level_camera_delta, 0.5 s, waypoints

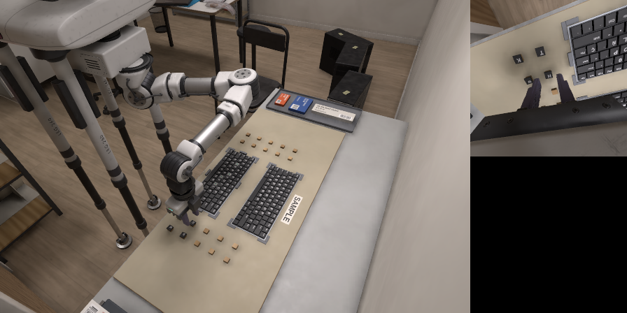R -174 750 492, 0 100 0, 58 0 82, 32. Base. Camera 807, -4 71 70, 100 5 0

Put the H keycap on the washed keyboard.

R500526499500501500500
